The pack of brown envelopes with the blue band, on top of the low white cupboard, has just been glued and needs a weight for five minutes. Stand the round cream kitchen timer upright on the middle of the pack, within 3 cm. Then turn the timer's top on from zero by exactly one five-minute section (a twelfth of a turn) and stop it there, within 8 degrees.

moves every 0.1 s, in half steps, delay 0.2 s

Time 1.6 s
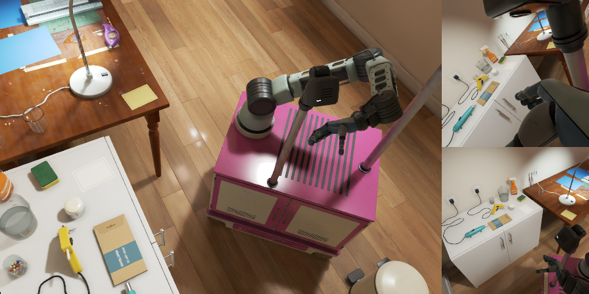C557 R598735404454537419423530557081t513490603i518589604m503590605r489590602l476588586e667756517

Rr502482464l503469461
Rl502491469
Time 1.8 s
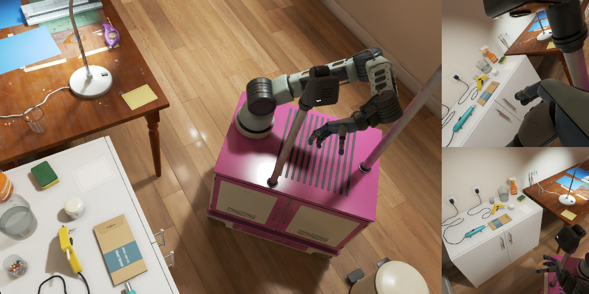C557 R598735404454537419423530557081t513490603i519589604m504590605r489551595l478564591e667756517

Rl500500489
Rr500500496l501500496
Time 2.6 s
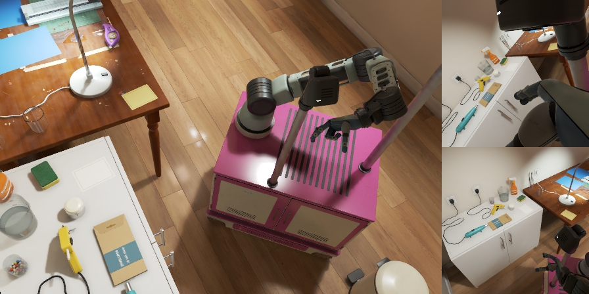C557 R599727402454537419423530557081t513489603i520589604m505590605r492533556l483532550e665752514

R473376479e435440447
R462376480e428440443
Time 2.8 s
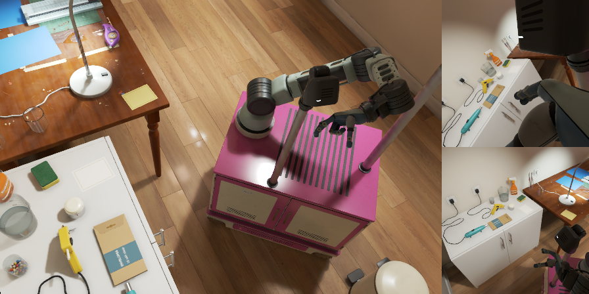C557 R598716400454537419424530557081t513489603i520589604m505590605r492533556l482532550e660747510

R451384484e422442443
R435388487502498499500
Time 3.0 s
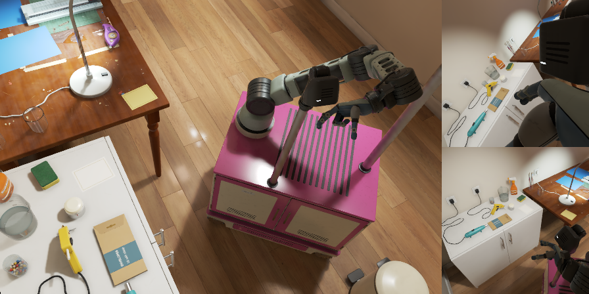C557 R596706398454537419424530557081t513489603i520589604m505590605r492533556l482533550e653740503

R417400490504498501500
R402418495508498500500
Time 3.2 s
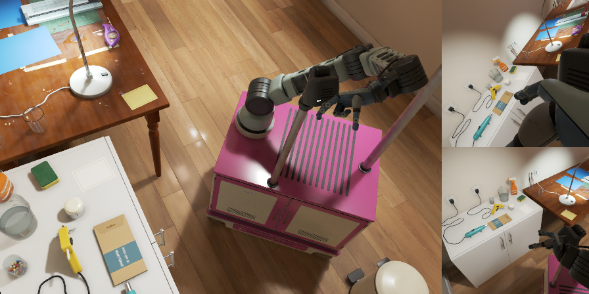C557 R591693396454537419424530557081t513489603i520589604m505590605r492533556l482533550e644734497

R389436499510496499500
R379458502510496499500
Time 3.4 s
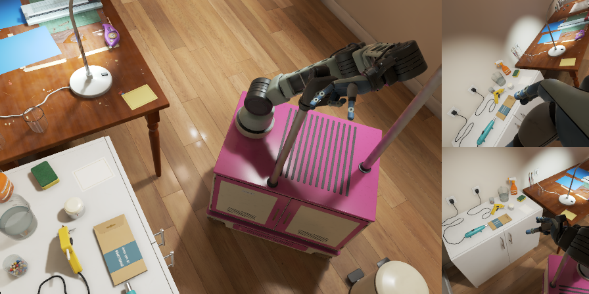C557 R581678395455539420423529558081t513489603i520589604m505590605r492533556l482533550e634728491

R374478506512496498500
R371496509512496498500e437472501
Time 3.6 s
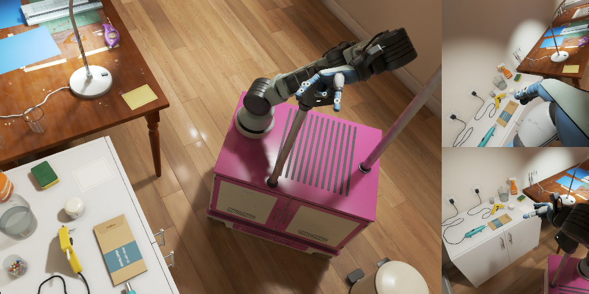C557 R572672395455542421423527558081t513489603i520589604m505590605r492533556l482533550e623723486

R375514509512496498500e448476508
R373526510514496498500e454480506
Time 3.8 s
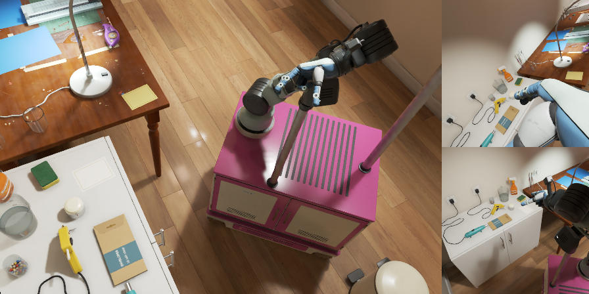C557 R554669395457547423422525558081t513489603i520589604m505590605r492533556l482533550e615720484

R375538509516496499500
R380546510516494499500
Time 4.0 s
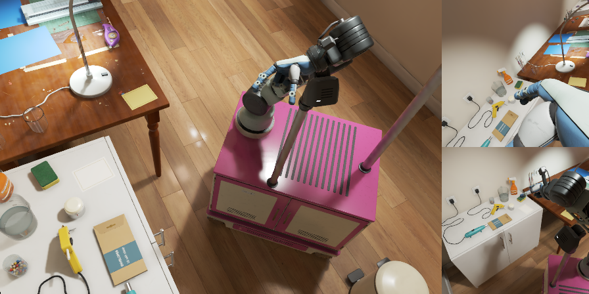C557 R541670396459551425422523558081t513489603i520589604m505590605r492533556l482533550e609717485

R384552511514494498500
R387558512514496498500
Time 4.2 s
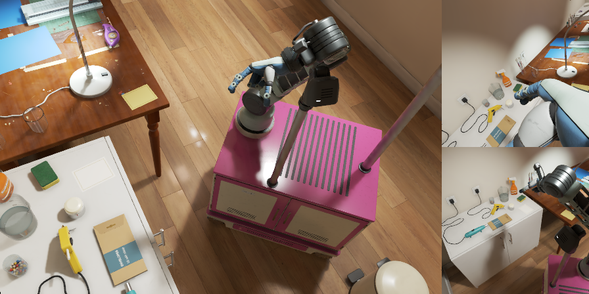C557 R526674397460556427421519558081t513489603i520589604m505590605r492533556l482533550e604715485

R390562511516496497500e458490498
R392568508516494497500e453490496
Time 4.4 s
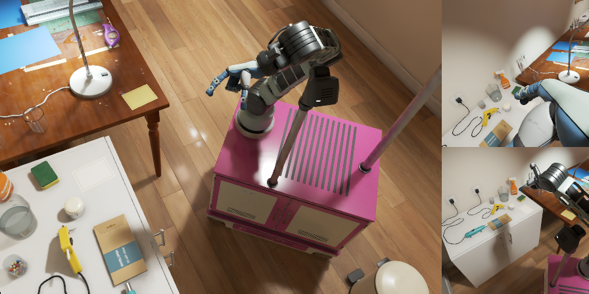C557 R513681398463561430420517557081t513489603i520589604m505590605r492533556l482533550e600714485

R396570509516494497500e456494493
R395574507516494497500
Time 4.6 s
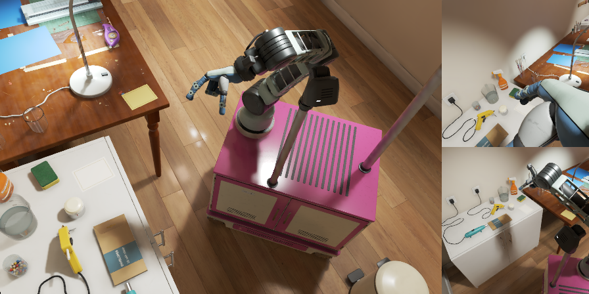C557 R501688399465565433419514557081t513489603i520589604m505590605r492533556l482533550e595713485

R397576507514494498500
R402578507514494498500
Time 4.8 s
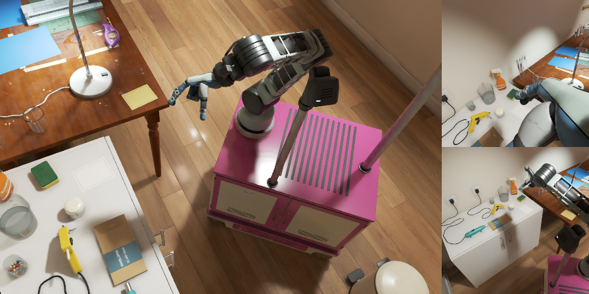C557 R492694400467569435418513556081t513489603i520589604m505590605r492533556l482533550e590712484

R402582507515494500500
R403584505515494500500
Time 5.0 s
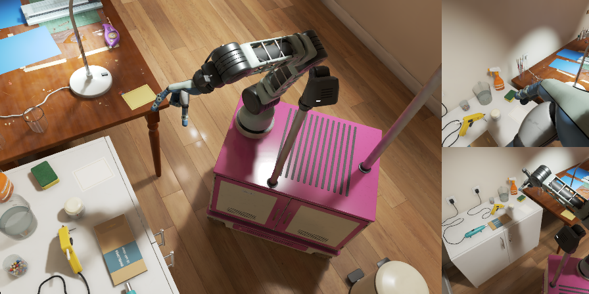C557 R478705401469574440416510554081t513489603i520589604m505590605r492533556l482533550e585712481

R407586504512494498500e448512468
R409588503512494498500e446514467
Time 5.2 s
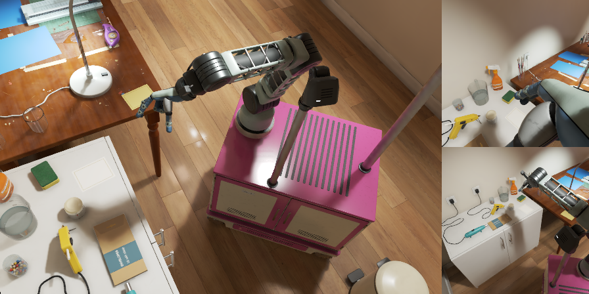C557 R470711402471576442416508553081t513489603i520589604m505590605r492533556l482533550e580713478

R411590504510494499500
R415590501510494499500
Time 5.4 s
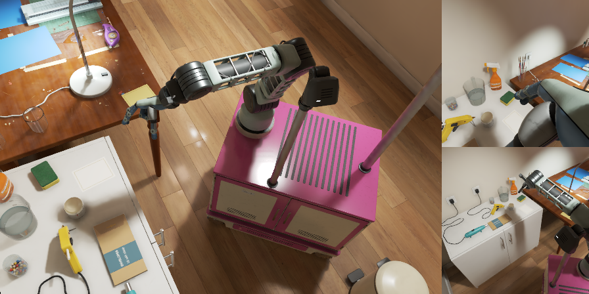C557 R456724402473580447414505551081t513489603i520589604m505590605r492533556l482533550e574714474

R415594501508494500500
R416596499504496501500
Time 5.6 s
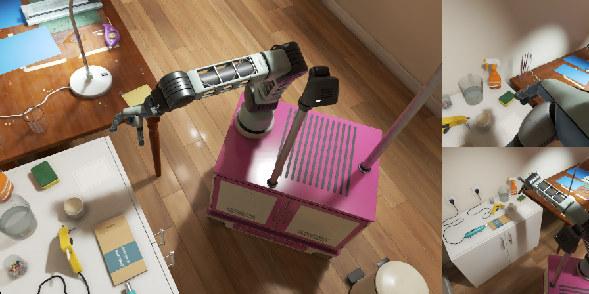C557 R446734402475583450413504549081t513489603i520589604m505590605r492533556l482533550e569716470

R418598498501496504500e441528466
R424596496501496504500
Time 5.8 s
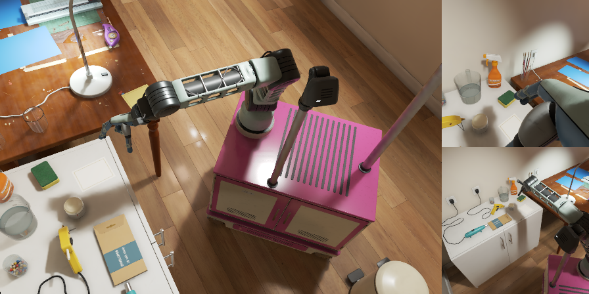C557 R439742402477584452412503547081t513489603i520589604m505590605r492533556l482533550e562719465

R427594495501496502500
R435590493501496502500
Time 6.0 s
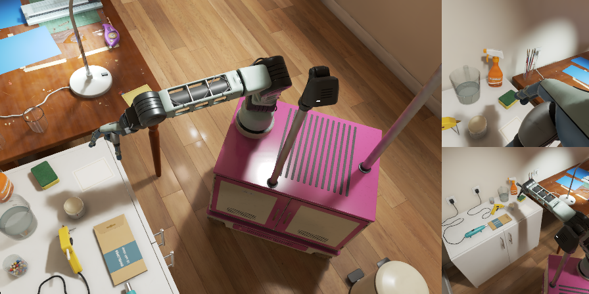C557 R427756402477585452411501546081t513489603i520589604m505590605r492533556l482533550e556722461

R443586491
R452576488
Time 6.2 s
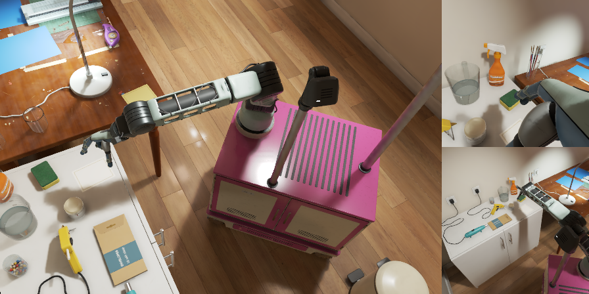C557 R419767401477585453410501544081t513489603i520589604m505590605r492533556l482533550e549726457

R460566487e458532479
R469558487
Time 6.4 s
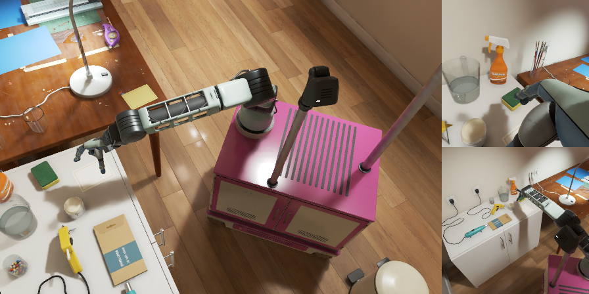C557 R412777400477585453410500543081t513489603i520589604m505590605r492533556l482533550e543730453

R477546486
R485538486
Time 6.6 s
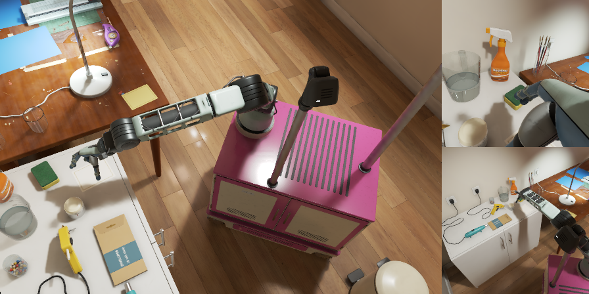C557 R407785399477585453410500543081t513489603i520589604m505590605r492533556l482533550e539734451

R493522490
hold
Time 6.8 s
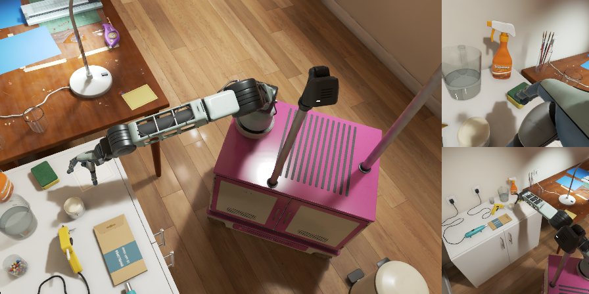C557 R404790397477585452410500543081t513489603i520589604m505590605r492533556l482533550e536737449

hold
R503496501
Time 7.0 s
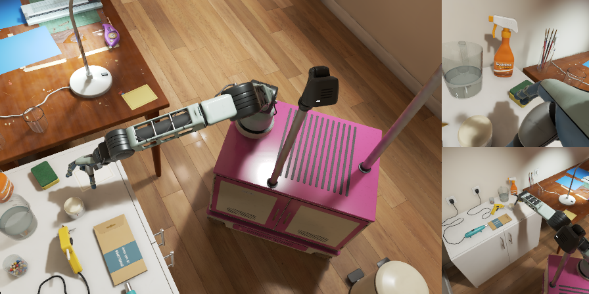C557 R403793396477585452410500543081t513489603i520589604m505590605r492533556l482533550e534739447

R503498501
hold
R505494503
hold
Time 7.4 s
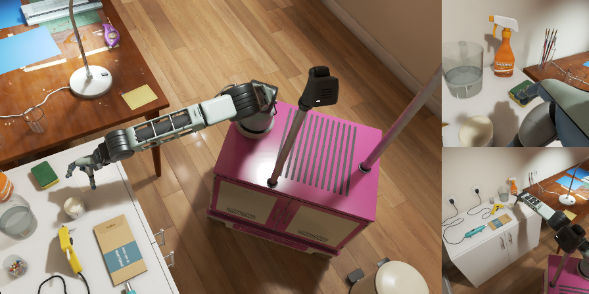C557 R403794396477585452410500543081t513489603i520589604m505590605r492533556l482533550e534739447

hold
R502500499t500501500i500499500m500499500
